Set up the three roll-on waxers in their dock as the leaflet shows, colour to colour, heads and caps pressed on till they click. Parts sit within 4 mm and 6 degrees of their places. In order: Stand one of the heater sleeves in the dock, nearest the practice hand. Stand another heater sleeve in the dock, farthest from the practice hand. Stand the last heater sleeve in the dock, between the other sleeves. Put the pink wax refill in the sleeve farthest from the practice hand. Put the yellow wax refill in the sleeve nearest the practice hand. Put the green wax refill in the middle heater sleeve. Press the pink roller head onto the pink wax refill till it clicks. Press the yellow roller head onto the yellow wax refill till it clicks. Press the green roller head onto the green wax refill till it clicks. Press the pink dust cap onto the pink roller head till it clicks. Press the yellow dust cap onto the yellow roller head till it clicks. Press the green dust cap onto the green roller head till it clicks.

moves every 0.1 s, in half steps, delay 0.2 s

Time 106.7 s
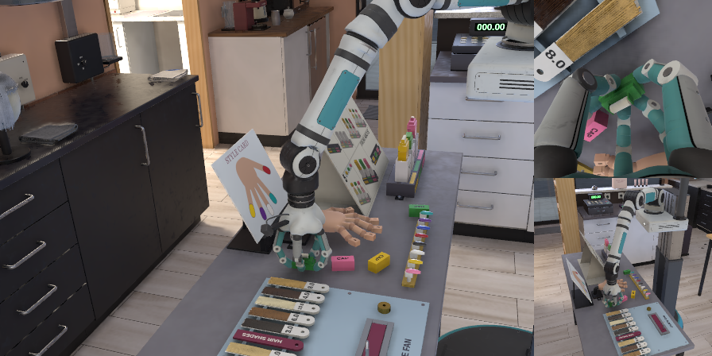C523 R512670528497600498527502596020t500482646i529492646m509515645r490516645l468491646e572527553

R540424552494480526500
R549434565497478524500
R559440583502474516500
R569450596507468507500t500524485i467507481m487474481r513477482
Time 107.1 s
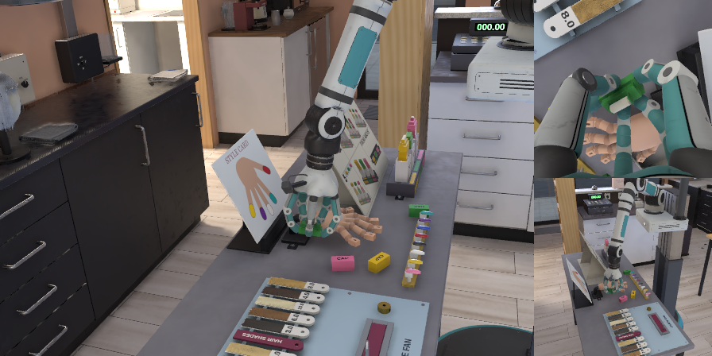C523 R519653539479598493511510599020t500482646i529492646m509515645r490515645l468491646e579502560

R571460602513466498500
R572466604516464491500
R573470605515462490500m488474481r512476483
R573474605515460490500
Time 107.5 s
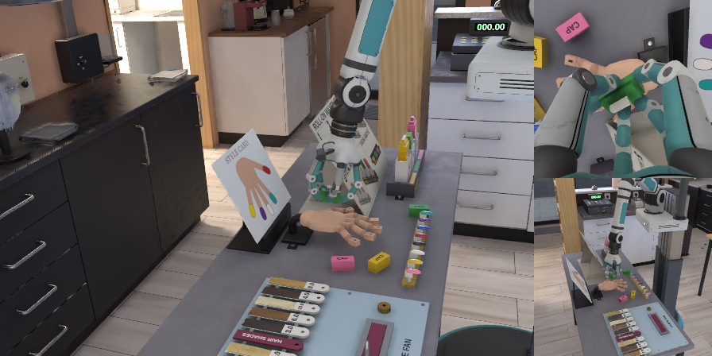C523 R535643563481598496482501598020t500482647i529492646m509515645r490515645l468491646e586488572

R571474606513460491500
R572474608511458492500
R572472608511458495500
R572474608512458496500
